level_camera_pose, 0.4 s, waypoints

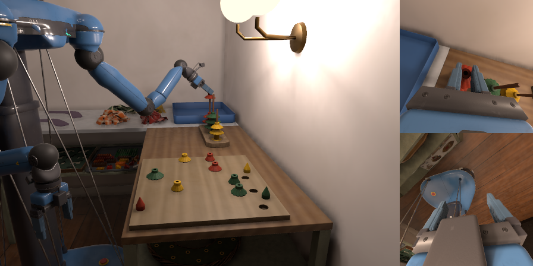R -439 513 721, 0 100 0, -31 0 -95, 94. L 61 232 1601, 75 64 16, 22 0 -98, 24. Base. Camera 1276, 0 29 96, 100 -1 0
R390628430500600500469500405094 L515558650575564516522500402024 B500500500

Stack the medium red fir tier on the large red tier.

L515575650575564516522500402000
